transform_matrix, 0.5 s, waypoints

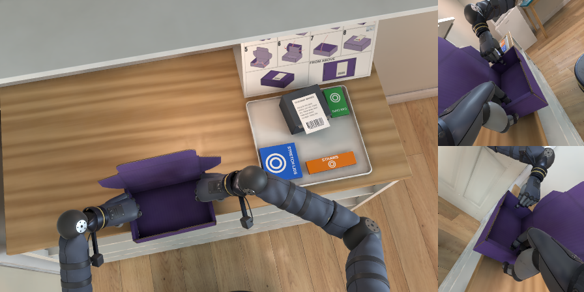R 525 -9 849, 10 1 -99, 19 98 3, 11, tips 15 28 124, 15 66 125, 7 44 74, -10 40 66, -21 39 60. L 528 215 841, 12 -7 -99, -14 99 -9, 0, tips 15 -34 124, 17 -54 124, 6 -45 60, -10 -43 56, -22 -42 50. Base. Camera 253 39 2115, 31 -9 -95, -25 -97 1
right matrix: -0.975 0.194 0.105 0.525 0.196 0.981 0.007 -0.009 -0.102 0.027 -0.994 0.849; gripper: 0.011; thumb: 0.015 0.028 0.124; index: 0.015 0.066 0.125; middle: 0.007 0.044 0.074; ring: -0.010 0.040 0.066; little: -0.021 0.039 0.060
left matrix: -0.982 -0.144 0.125 0.528 -0.153 0.986 -0.070 0.215 -0.113 -0.088 -0.990 0.841; gripper: 0.000; thumb: 0.015 -0.034 0.124; index: 0.017 -0.054 0.124; middle: 0.006 -0.045 0.060; ring: -0.010 -0.043 0.056; little: -0.022 -0.042 0.050
base: 0.000 0.000 0.000

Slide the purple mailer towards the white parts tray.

right matrix: -0.975 0.194 0.107 0.532 0.197 0.980 0.015 -0.027 -0.102 0.036 -0.994 0.849; gripper: 0.001; thumb: 0.015 0.035 0.124; index: 0.016 0.056 0.125; middle: 0.006 0.044 0.075
left matrix: -0.983 -0.145 0.109 0.536 -0.148 0.989 -0.020 0.197 -0.105 -0.036 -0.994 0.848; thumb: 0.017 -0.047 0.120; index: 0.018 -0.044 0.120; middle: 0.006 -0.045 0.062; little: -0.021 -0.042 0.050
